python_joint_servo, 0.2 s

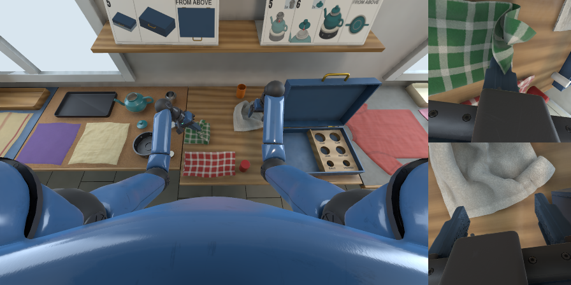R joints 3 24 92 1 -103 -3, 608 -240 110, 21 0 -98, 0 -100 0, 90. L joints 1 18 86 38 -101 7, 544 90 68, 0 -60 -80, 0 -80 60, 3. Torso joints 678. Base. Head 0 63. Camera 94 0 784, 45 0 -89, 0 -100 0
right.servo_j([0.052, 0.413, 1.605, 0.015, -1.806, -0.049])
right.gripper.move(0.090)
left.servo_j([0.018, 0.312, 1.493, 0.661, -1.768, 0.126])
left.gripper.move(0.003)
torso.move(0.678)
base.move(0.000, 0.000, 0.000)
head.move(0.002, 1.099)

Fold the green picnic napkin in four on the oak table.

left.servo_j([0.072, 0.311, 1.428, 0.744, -1.742, 0.058])
left.gripper.move(0.001)
